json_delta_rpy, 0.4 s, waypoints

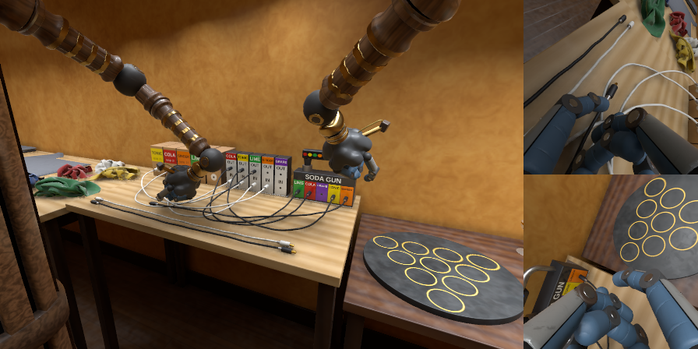R 585 -572 204, 61 -35 -71, -61 35 -71, 0, tips 0 25 143, 17 0 179, 0 -24 99, -18 0 179. L 496 127 53, 0 81 -59, 0 59 81, 0, tips 0 -21 148, 17 0 179, 0 24 106, -17 0 179. Base. Camera -224 -607 429, 87 39 -29, 41 -91 1

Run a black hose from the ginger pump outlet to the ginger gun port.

{"right": {"position": {"x": 0.3, "y": 0.1, "z": -0.1}, "thumb": {"thumb_x": 0.0, "thumb_y": 7.8, "thumb_z": -12.4}, "index": {"index_x": 0.5, "index_y": 0.2, "index_z": -0.6}, "middle": {"middle_x": 0.0, "middle_y": -0.5, "middle_z": 10.2}, "ring": {"ring_x": 0.1, "ring_y": -0.2, "ring_z": -0.7}}, "left": {"position": {"x": -0.5, "y": 4.0, "z": -1.3}, "rotation": {"roll": -2.4, "pitch": -0.1, "yaw": -0.3}, "thumb": {"thumb_x": 0.0, "thumb_y": -5.8, "thumb_z": -8.7}, "index": {"index_x": 0.3, "index_y": -0.1, "index_z": 0.1}, "middle": {"middle_x": 0.0, "middle_y": 2.1, "middle_z": 7.5}, "ring": {"ring_x": 0.0, "ring_y": 0.2, "ring_z": 0.7}}, "base": {"forward": -0.1, "left": 0.0, "turn_left": 0.0}}
